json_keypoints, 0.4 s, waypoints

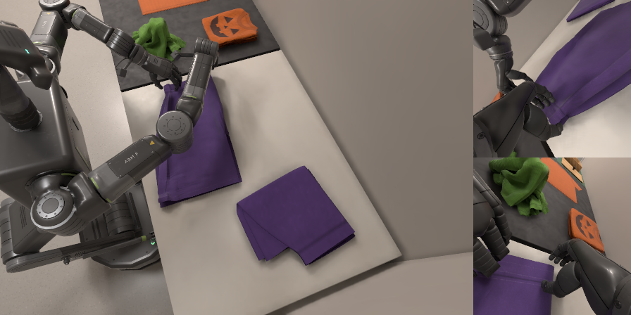R 575 215 836, -2 -7 -100, 33 94 -7, 45, tips 15 17 124, 21 77 126, 4 78 125, -13 78 122, -27 80 110. L 418 210 836, 8 -5 -100, -87 49 -9, 46, tips 15 -16 124, 21 -77 125, 4 -77 125, -13 -78 122, -28 -79 109. Base. Camera 363 -524 1682, 19 38 -91, 91 -41 2
{"right": {"points": [577.7, 223.2, 955.7, 564.4, 184.5, 838.2, 586.0, 246.1, 833.7], "thumb": [14.7, 16.9, 124.5], "index": [20.9, 77.2, 125.7], "middle": [3.8, 77.5, 125.1], "ring": [-12.6, 77.7, 121.7], "little": [-27.2, 79.6, 109.6]}, "left": {"points": [408.7, 215.7, 956.0, 389.3, 226.2, 833.6, 446.3, 194.1, 839.4], "thumb": [14.6, -16.3, 124.2], "index": [21.0, -77.1, 125.0], "middle": [3.7, -76.9, 125.1], "ring": [-12.7, -77.5, 121.6], "little": [-27.7, -79.4, 109.1]}, "base": [0.0, 0.0, 0.000]}

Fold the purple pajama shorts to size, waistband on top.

{"right": {"points": [576.6, 223.4, 938.2, 563.4, 184.5, 820.8, 585.0, 246.4, 816.2], "thumb": [14.9, 17.5, 124.5], "index": [20.8, 76.7, 125.6], "middle": [3.9, 77.6, 125.1], "ring": [-12.5, 76.9, 121.7], "little": [-27.0, 79.6, 109.6]}, "left": {"points": [409.0, 214.9, 938.2, 389.6, 225.4, 815.7, 446.9, 193.1, 821.7], "thumb": [14.8, -16.8, 124.3], "index": [21.0, -77.3, 125.0], "middle": [3.7, -77.0, 125.0], "little": [-27.6, -78.8, 109.0]}, "base": [-0.1, 0.0, 0.000]}
